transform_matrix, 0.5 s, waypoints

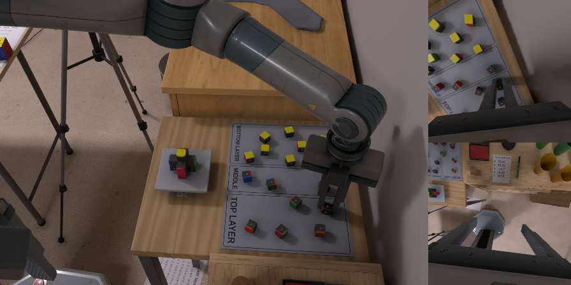R 422 -132 1196, 0 0 -100, 0 -100 0, 128. L 766 262 879, 0 -1 -100, 98 -21 0, 17. Base. Camera 648 -197 1603, -14 62 -77, 98 17 -5
right matrix: 1.000 -0.001 -0.002 0.422 -0.001 -1.000 -0.001 -0.132 -0.002 0.001 -1.000 1.196; gripper: 0.128
left matrix: 0.209 0.978 -0.001 0.766 0.978 -0.209 -0.006 0.262 -0.006 0.001 -1.000 0.879; gripper: 0.017
base: 0.000 0.000 0.000

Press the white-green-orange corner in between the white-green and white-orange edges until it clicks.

right matrix: 1.000 -0.001 -0.001 0.422 -0.001 -1.000 -0.001 -0.132 -0.001 0.001 -1.000 1.196
left matrix: 0.268 0.963 -0.004 0.752 0.963 -0.268 -0.006 0.265 -0.007 -0.002 -1.000 0.895; gripper: 0.009
